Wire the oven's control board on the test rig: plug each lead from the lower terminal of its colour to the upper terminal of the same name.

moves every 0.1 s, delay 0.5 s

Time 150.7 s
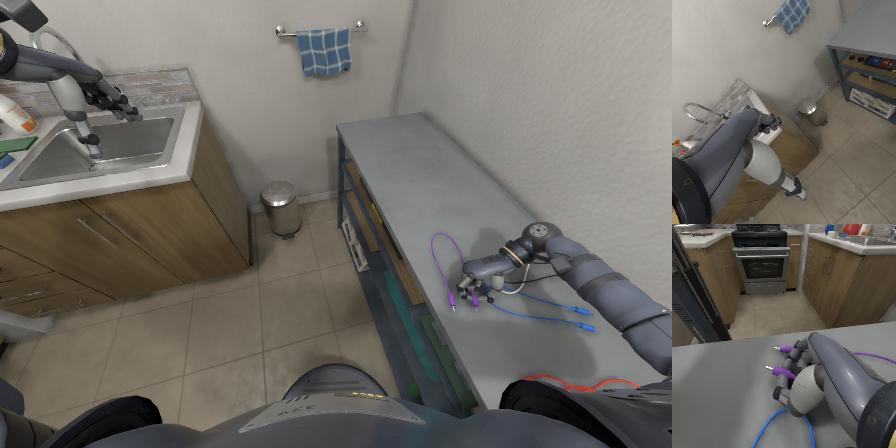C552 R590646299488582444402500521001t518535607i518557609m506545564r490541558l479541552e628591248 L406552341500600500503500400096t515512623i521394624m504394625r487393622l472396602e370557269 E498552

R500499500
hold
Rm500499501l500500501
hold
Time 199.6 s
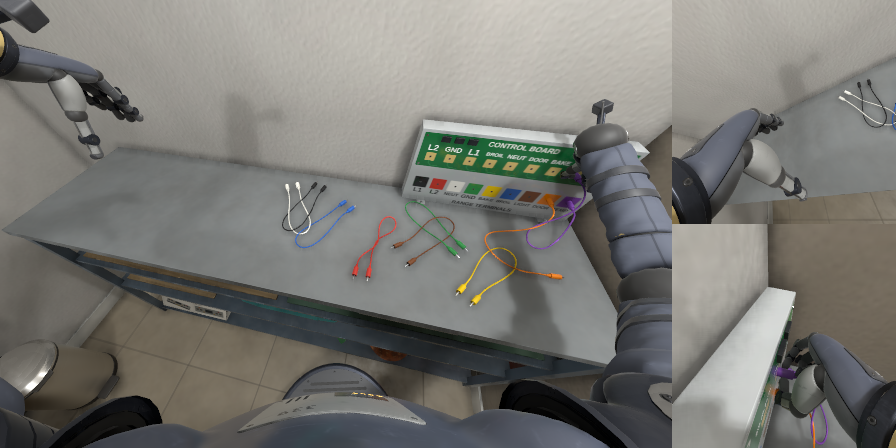C552 R668604370515586548596500471006t514531607i519560610m507545562r490543556l478542551e622581276 L406552340500600500503500400096t515512623i521394624m504394625r487393622l472396602e370557269 E498552

R496486480m500500502r500500502l500500502
R490480470500498500500 L499500498
R484479464500495500500r500500502e523488460
R480485468501489500500r500499501e524482455
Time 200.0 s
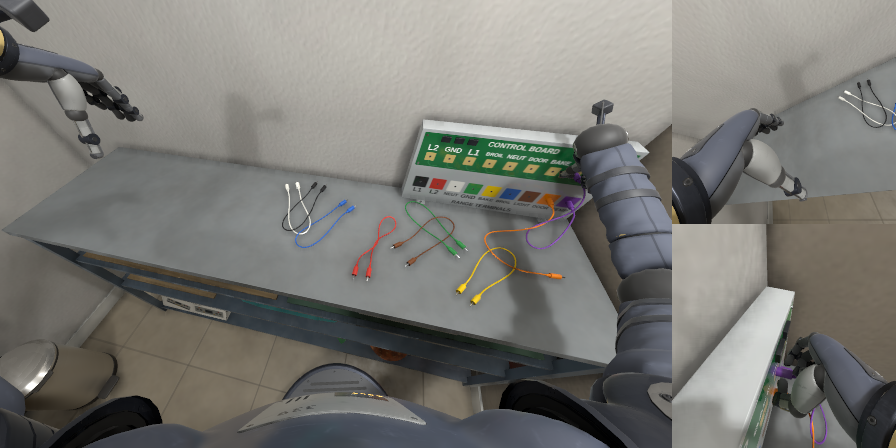C552 R668604370515586548596500471010t516529606i518566608m507543571r490541561l479540556e622581276 L406551341500600500503500400096t515512623i521394624m504394625r487393622l472396602e371557269 E498552

R478492476501484500500r500499501e521478456
R477498484500481501500e517474461
R477501489500480501500e513473466
R475503492500480501500e506490473
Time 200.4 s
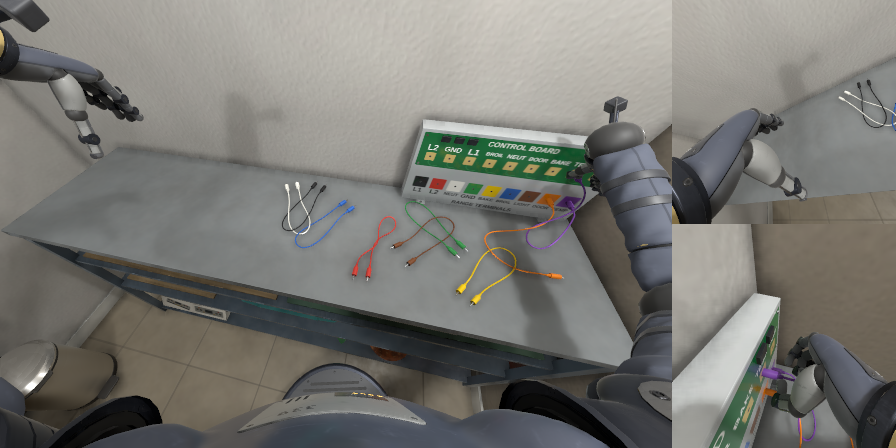C552 R666599362515586549596499472013t517527606i517567608m506543574r490541564l478539559e626581268 L406552341500600500503500400096t515512623i521394624m504394625r487393622l472396602e370557269 E498552

R473504493500480501500e499512479 L500500500
R474506492500481500500e496522480
R475506492501481500500
R473506493501481500500
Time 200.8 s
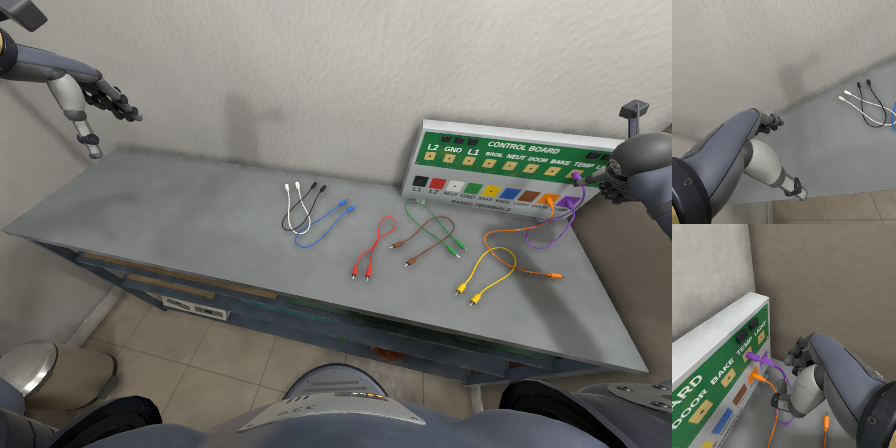C552 R657595352505586552600499492013t517527606i517567608m506543574r490540566l478539559e635571250 L406551340500600500503500400096t515512623i521394624m504394625r487393622l472396602e370557269 E498552

R472507494501481500500
R470508495501481501500
R469509496500481501500
R469509496500481500500
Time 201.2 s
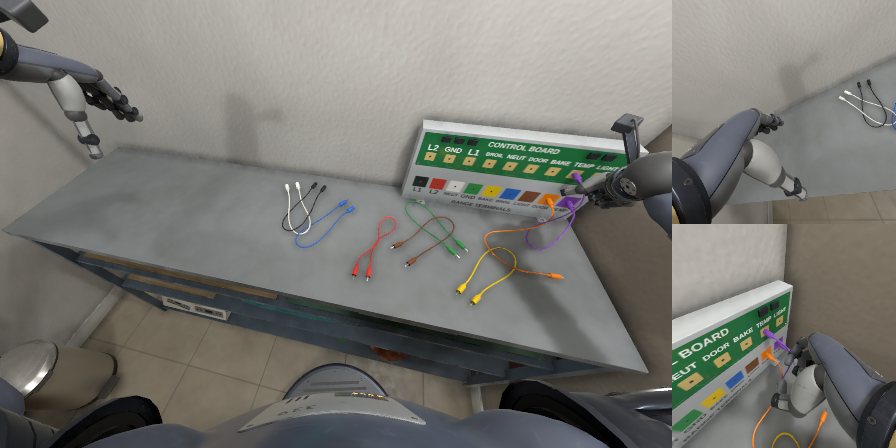C552 R646596349491585551598500518013t517527606i517567608m506543574r490540566l478539559e636573240 L406552340500600500503500400096t515512623i521394624m504394625r487393622l472396602e371557269 E498552

R470510497501481500500e498503492
R469511498501481501500
R469511498500481501500
R468511498500481501500
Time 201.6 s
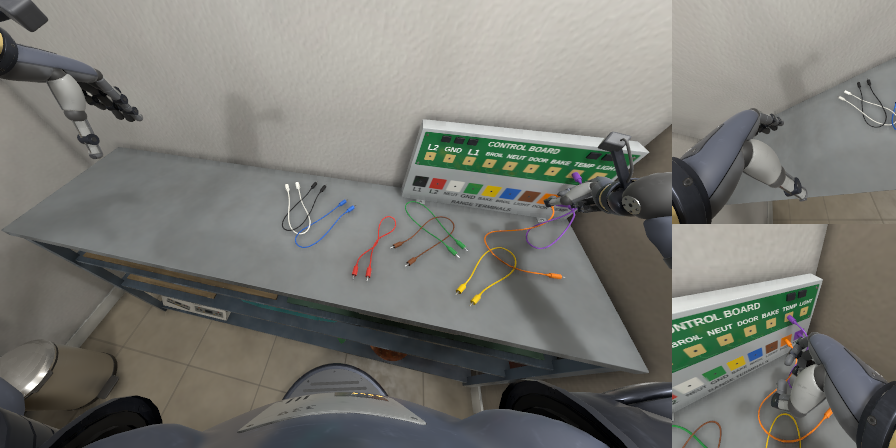C552 R632599345475585547588499548013t517527606i517567608m506543574r490540566l478539559e633582233 L406551341500600500503500400096t515512623i521394624m504394625r487393622l472396602e371557269 E498552

R468512499500481501500
R469512500500481501500
R470512500501481501500
R470513500501481501500
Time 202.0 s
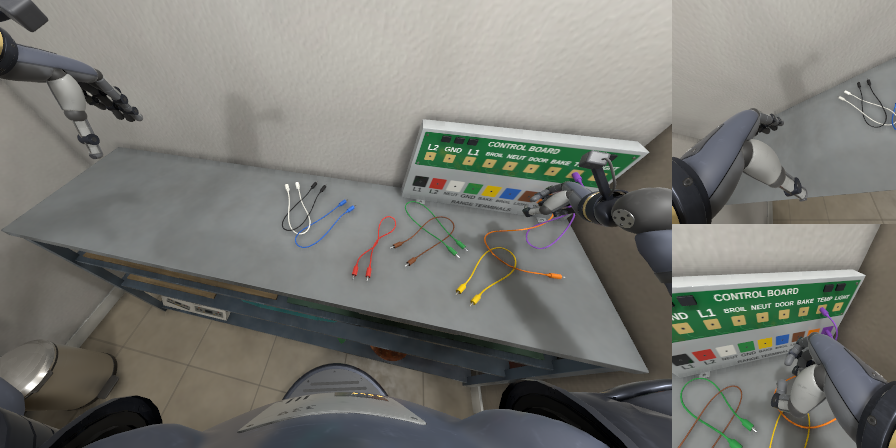C552 R620603344464584540574499568013t517527606i517567608m506543574r490540566l478539559e632583230 L406551340500600500503500400096t515512623i521394624m504394625r487393622l472396602e371557269 E498552

R471513501500481501500
R471513502500481501500
R472513502500481500500
R473514502500481500500
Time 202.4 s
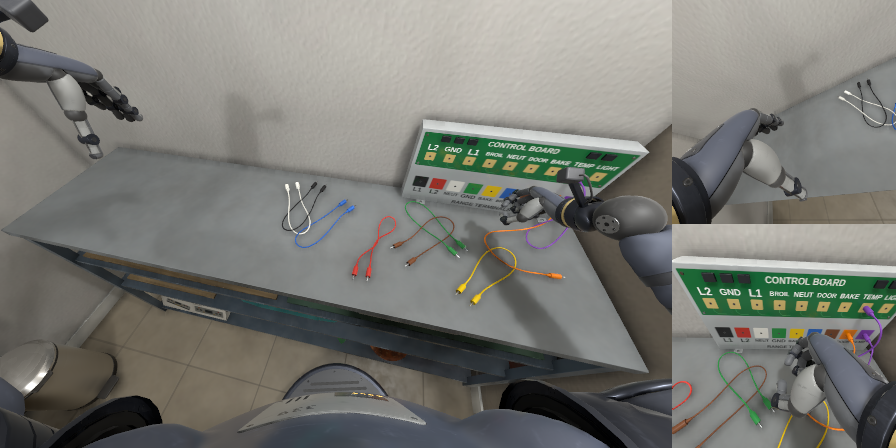C552 R604609343452584526549500587013t517527606i517567608m506543574r490540566l478539559e633582231 L406551340500600500503500400096t515512623i521394624m504394625r487393622l472396602e371557269 E498552

R474514503500481501500
R474514503500481501500
R475514503500481501500
R476515503500481501500
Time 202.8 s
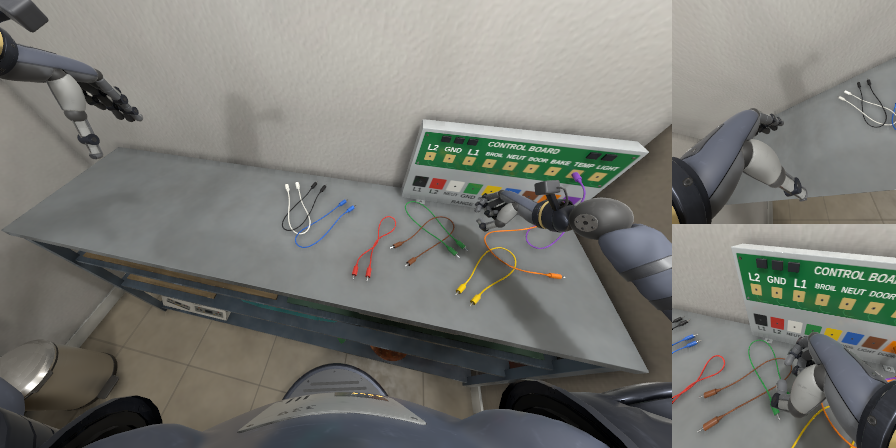C552 R593614343447583514525500597013t517527606i517567608m506543574r490540566l478539559e634580236 L406551341500600500503500400096t515512623i521394624m504394625r487393622l472396602e370557269 E498552

R477515503500481501500
R475517505500482500500
R473520507500484500500
R473521508500489500500
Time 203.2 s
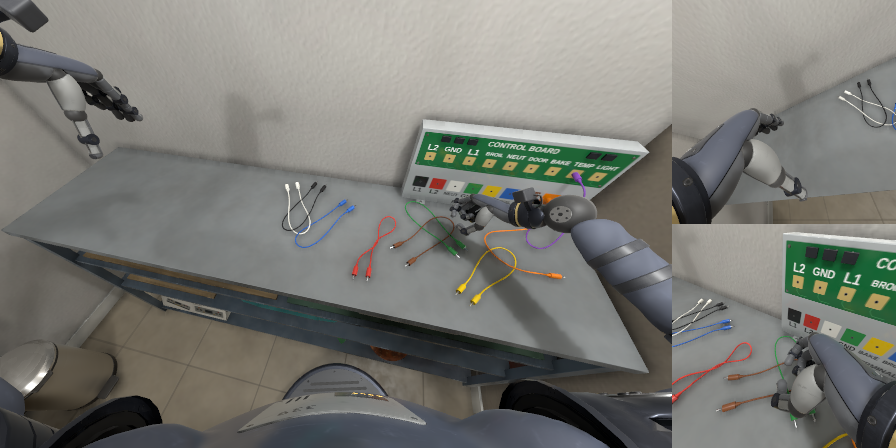C552 R579620343444583496494500600013t517527606i517567608m506543574r490540566l478539559e631585244 L406551340500600500503500400096t515512623i521394624m504394625r487393622l472396602e370557269 E498552

R476520508500495500500
R483516505
R489512501
R495507499
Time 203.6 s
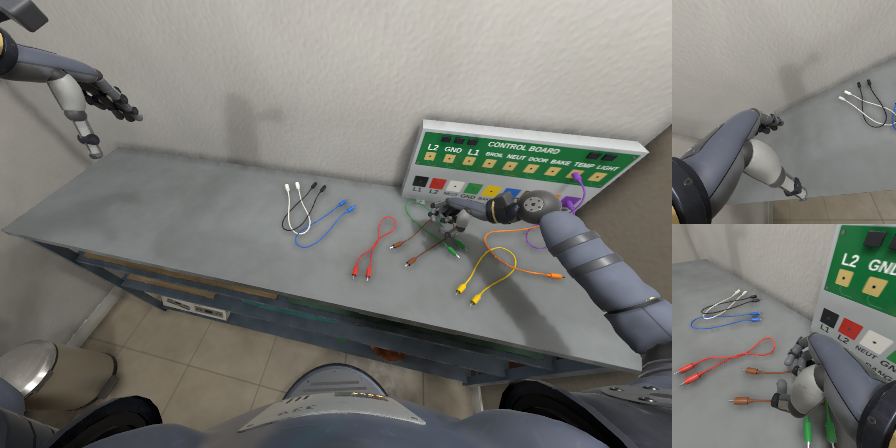C552 R569627344446582481466500594013t517527606i517567608m506543574r490540566l478539559e624594255 L406551340500600500503500400096t515512623i521394624m504394625r487393622l472396602e370557269 E498552

hold
hold
hold
hold
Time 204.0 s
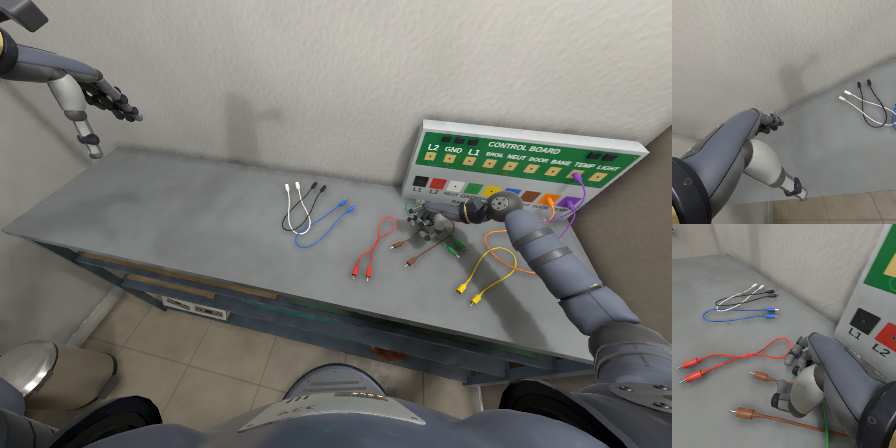C552 R559636347449582475456500590013t517527606i517567608m506543574r490540566l478539559e617601262 L406552340500600500503500400096t515512623i521394624m504394625r487393622l472396602e371557269 E498552

hold
R495507498
R489514495
R485517493
R485515493501500501500
R488514494
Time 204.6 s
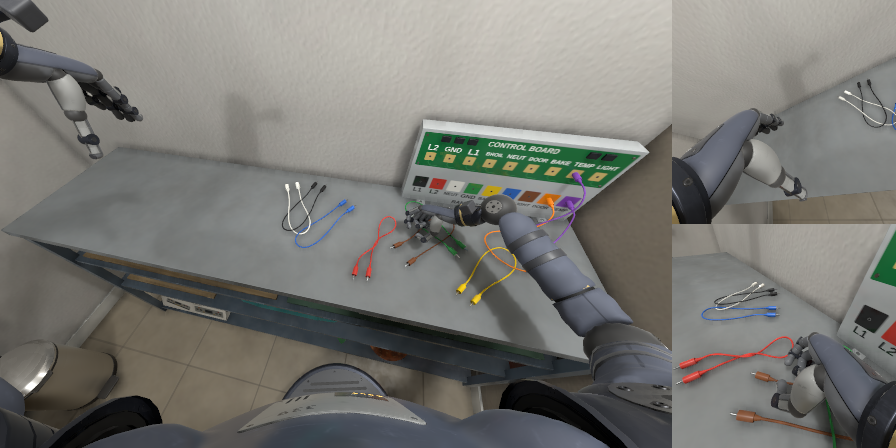C552 R558637347449582475457500590013t517527606i517567608m506543574r490540566l478539559e616602262 L406552340500600500503500400096t515512623i521394624m504394625r487393622l472396602e371557269 E498552

R491512495
R494510497
R497508499
R499505500
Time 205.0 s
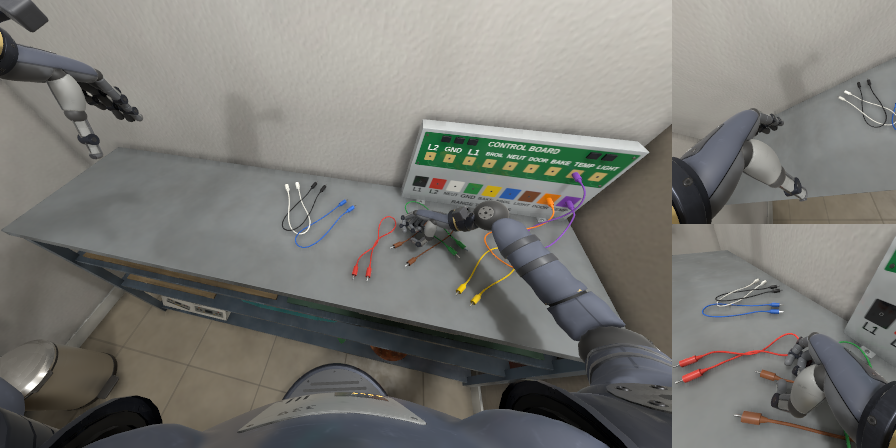C552 R554642345449582475457500590013t517527606i517567608m506543574r490540566l478539559e614604261 L406552340500600500503500400096t515512623i521394624m504394625r487393622l472396602e370557269 E498552

hold
hold
Rt501504500i501496500
Rt501505500i501495500
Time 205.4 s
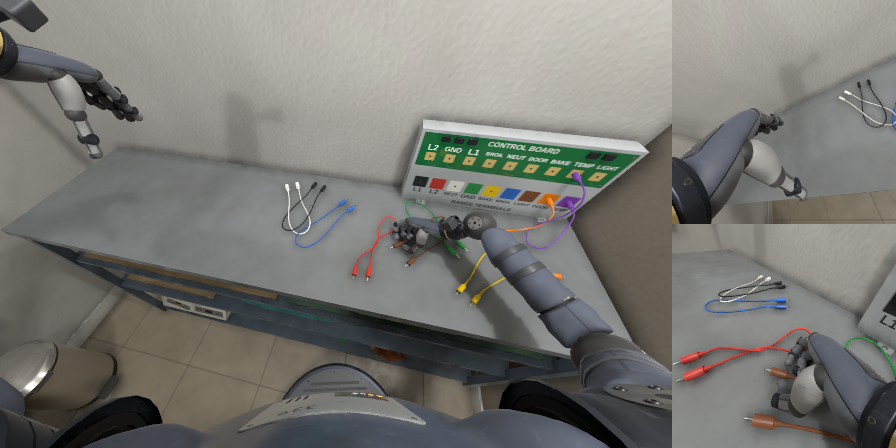C552 R550647343448582476457499590013t517527606i517567608m506543574r490540566l478539559e612607259 L406551340500600500503500400096t515512623i521394624m504394625r487393622l472396602e370557269 E498552

Ri501495500
Rt500502500i500495500
Ri500495500
Rt500501500i501495500
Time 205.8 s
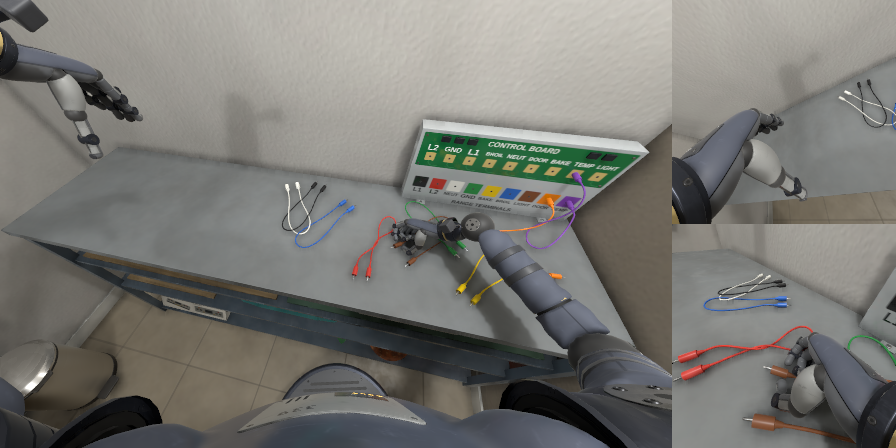C552 R549649343448582476457499590013t517527606i517567608m506543574r490540566l478539559e612607259 L406551340500600500503500400096t515512623i521394624m504394625r487393622l472396602e371557269 E498552

Rt500503500i501495500
Rt500501500i500499499
Rt500503499i500496498m500500499
Rt500507497i501493496m500500497r500500497l500500497
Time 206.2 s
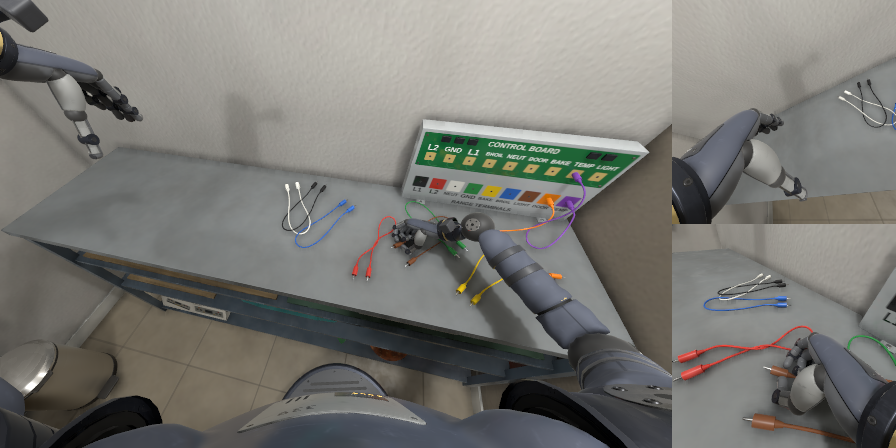C552 R549649343448582476457499590005t518532606i518561608m507543574r490540566l478539559e612607259 L406552340500600500503500400096t515512623i521394624m504394625r487393622l472396602e371557269 E498552

Rt501508496i502491496l501500497
Rt501508496m500500497r500500497
Rm500500497r500500497l501501498
Rm500500497l501501498
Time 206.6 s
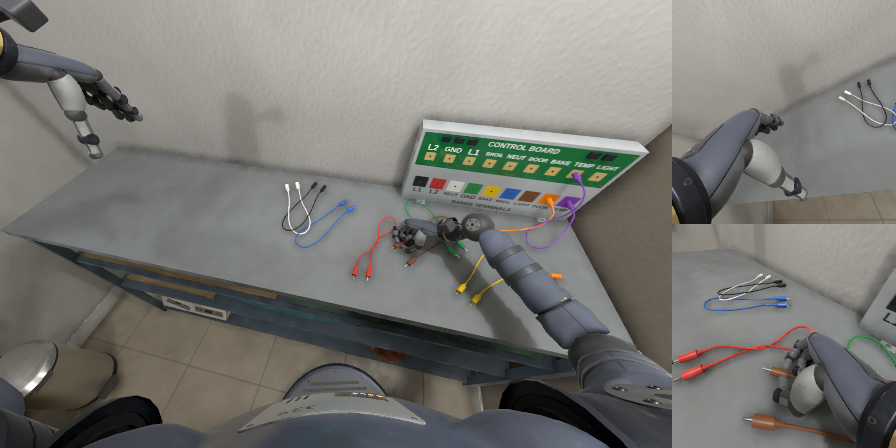C552 R549649343448582476457499590003t518533607i519558609m507543574r490540566l478539559e612607259 L406552340500600500503500400096t515512623i521394624m504394625r487393622l472396602e371557269 E498552

Rt501509496i501491495m500500497r500500497l500500498
Rt501511494i502489493m500500497r500500497l500500498
R500498500t502520488i504481487m500500497r499501498
R500496500t504529478i504473477m500501498l500501498
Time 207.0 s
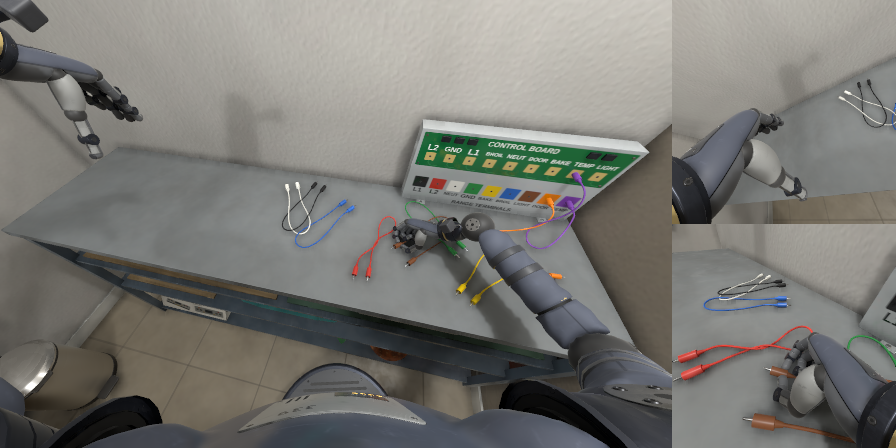C552 R549649343448582476457499590001t518533606i519557608m507543571r490540563l479539556e612607259 L406552340500600500503500400096t515512623i521394624m504394625r487393622l472396602e371557269 E498552

R500492500t504526482i500476482m500501498r500501498
R500489500t504522486i504479484m500500497r500501497l500501498
R500485500t503517490i504482488m500500497l500501498
R500483500t502514492i503485490m500501498r500501498
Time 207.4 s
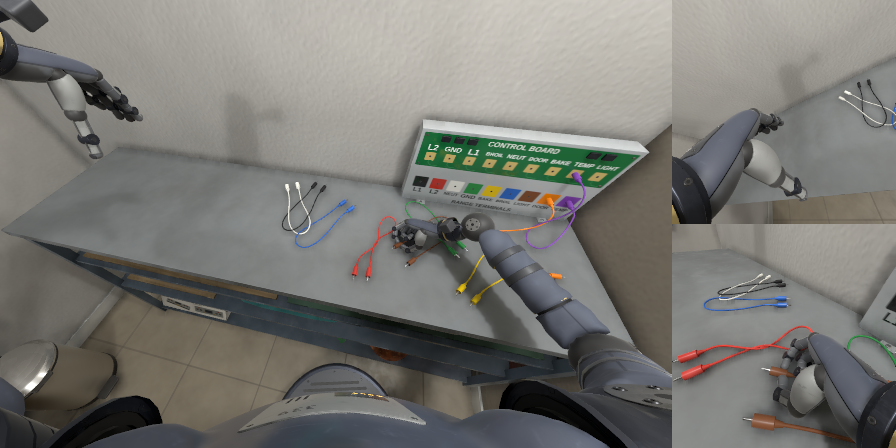C552 R549649343448582476457499590001t518533607i524557609m507543567r491540559l479540553e612607259 L406551340500600500503500400096t515512623i521394624m504394625r487393622l472396602e371557269 E498552

R500485499r500501499
R500488499
R500493500
R500496500
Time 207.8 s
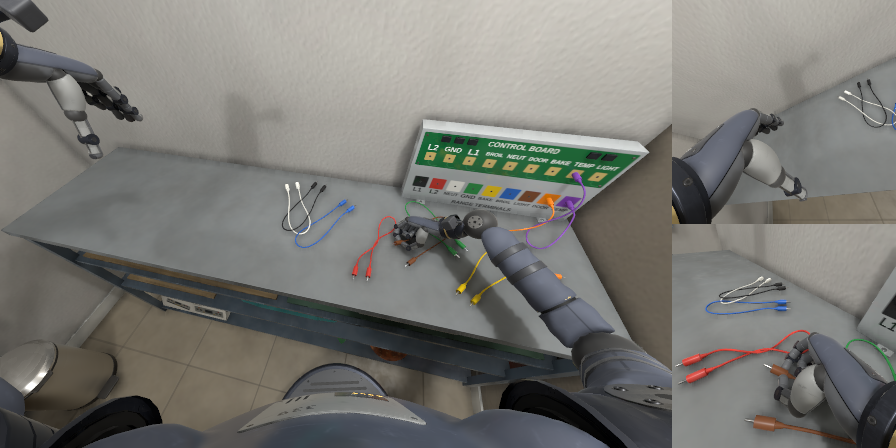C552 R549645343448582476457499590000t517535606i518557609m507544563r490541556l478541551e613606259 L406551340500600500503500400096t515512623i521394624m504394625r487393622l472396602e371557269 E498552

R500499500
hold
hold
hold
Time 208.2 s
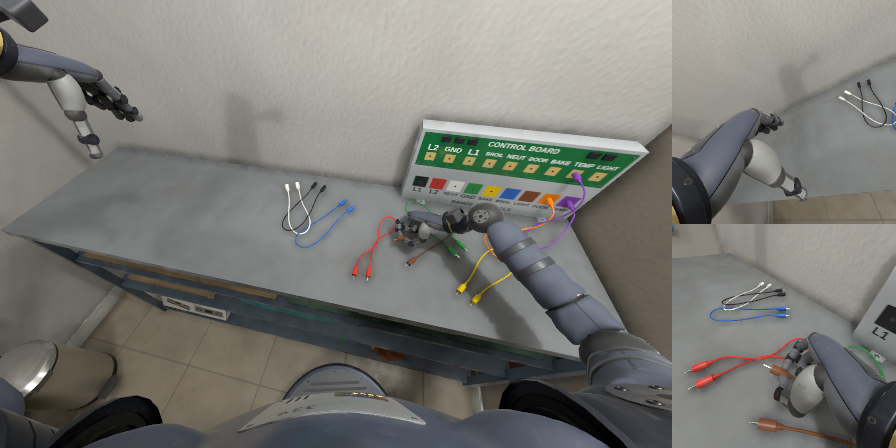C552 R550639343448582476457499590001t517534606i519557609m507545562r490542555l478542550e615604260 L406551340500600500503500400096t515512623i521394624m504394625r487393622l472396602e371557269 E498552

R501493499
R502485498
R506478496
R509472494500502500500
R513467492500507500500
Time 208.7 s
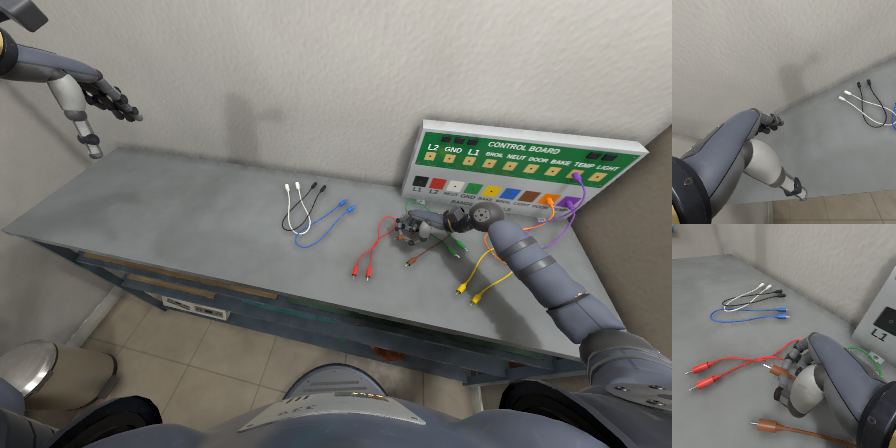C552 R550639343448582476457499590001t517534606i519557609m507545562r490542555l478542550e615604260 L406551340500600500503500400096t515512623i521394624m504394625r487393622l472396602e371557269 E498552

R516464490499512500500
R518465489499515500500t502518490i503482488m500500501r499501500
R518467489500517499500t503521487i505480485
R519469490500518499500t503523485i505478483
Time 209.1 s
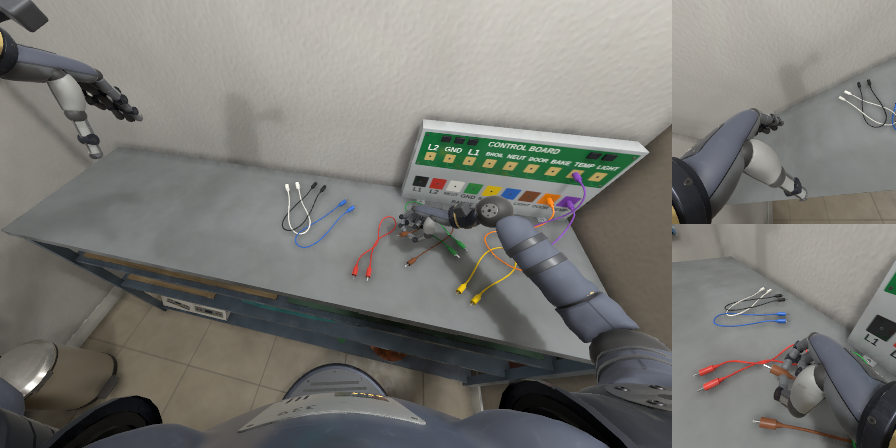C552 R551632342448582476457499590001t517534606i519557609m507545562r490542555l478542550e617602259 L406552340500600500503500400096t515512623i521394624m504394625r487393622l472396602e371557269 E498552

R520470491500519500500t504526482i506475480
R521471491500519500500t505528479i507474477
R522472491500518500500t505529478i507473476
R524473493500518500500
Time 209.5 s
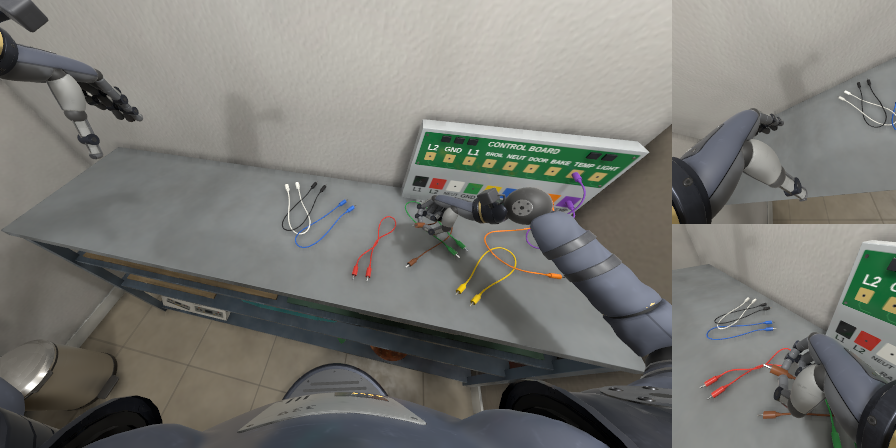C552 R557619339445582484471500596001t517535606i519557609m507545562r490542555l478542550e626593253 L406552340500600500503500400096t515512623i521394624m504394625r487393622l472396602e370557269 E498552

R525475494499518500500
R528477495499518500500
R530480495500519500500
R532483496500519500500
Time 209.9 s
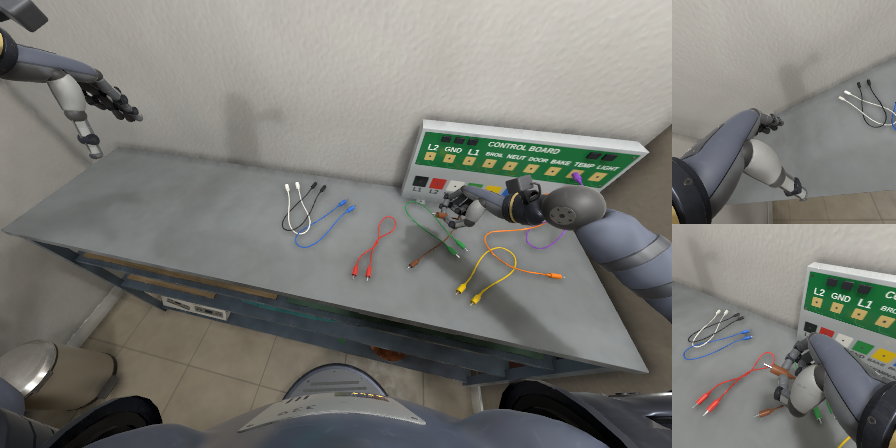C552 R567604335444583502502499600001t518535606i518557609m507545563r490543555l478542550e634578242 L406552340500600500503500400096t515512623i521394624m504394625r487393622l472396602e370557269 E498552

R532485498499519499500
R533488500499519499500
R534492502500519500500
R534496503500518500500
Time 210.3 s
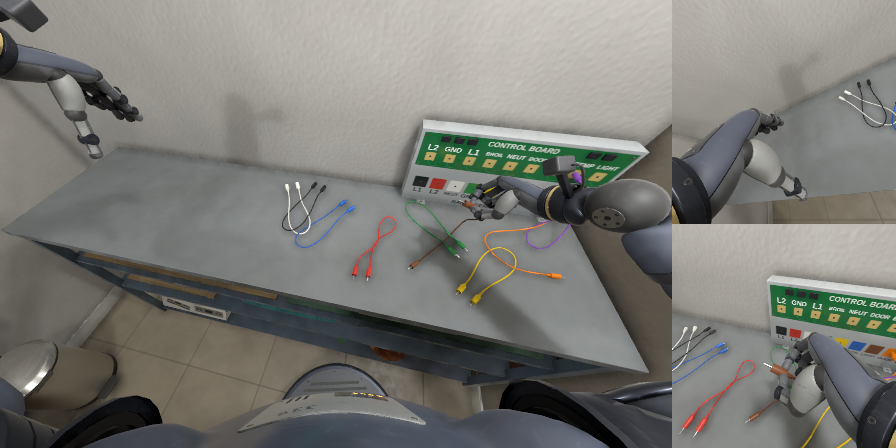C552 R578593333446583517529500596001t518536606i518557609m507545563r490543555l478542550e635577234 L406552340500600500503500400096t515512623i521394624m504394625r487393622l472396602e371557269 E498552

R534499504499518499500
R534503506499519499500
R533506508500519500500e502496501
R532510509500519500500
